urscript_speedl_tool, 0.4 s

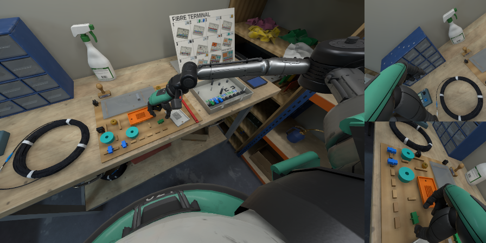R -86 408 316, -2 100 -3, -99 -2 17, 24, tips 15 20 124, 15 74 125, 7 44 74, -10 40 66, -22 39 59. L -462 63 133, 1 100 0, 45 0 -89, 96, tips 15 12 123, 21 -106 124, 4 -106 125, -13 -107 122, -28 -104 102. Base. Head -18 52. Camera 1364, 1 82 57, 100 -2 0

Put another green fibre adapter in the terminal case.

speedl(in_tool([0.000, 0.005, 0.000, 0.02, -0.01, -0.69]), a=5) # right
rq_move(192) # right
set_thumb([0.000, 0.000, 0.000]) # right
set_index([0.000, 0.000, 0.000]) # right
set_middle([0.000, 0.000, 0.000]) # right
set_ring([0.000, 0.000, 0.000]) # right
set_little([0.000, 0.000, 0.000]) # right
speedl(in_tool([0.000, 0.000, 0.000, 0.00, 0.00, 0.00]), a=5) # left
rq_move(0) # left
set_thumb([0.000, 0.000, 0.000]) # left
set_index([0.000, 0.000, 0.000]) # left
set_middle([0.000, 0.000, 0.000]) # left
set_ring([0.000, 0.000, 0.000]) # left
set_little([0.000, 0.000, 0.000]) # left
set_base([0.000, 0.000, 0.000])
set_head([0.00, 0.00])
